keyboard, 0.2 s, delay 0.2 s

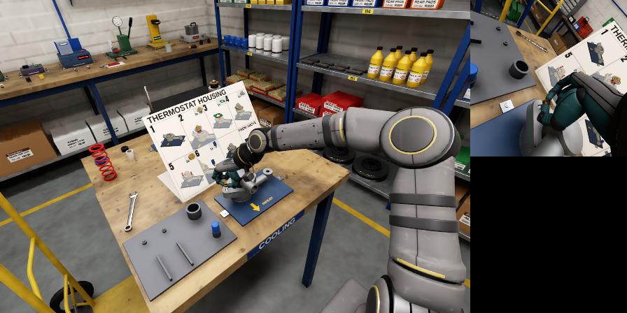R -60 511 545, -6 100 1, -90 -6 42, 3, tips 14 27 90, 16 49 92, 6 37 54. Base. Camera 583, -4 59 81, 100 6 0

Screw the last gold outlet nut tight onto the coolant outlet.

> x3 thumb 1 -1 1
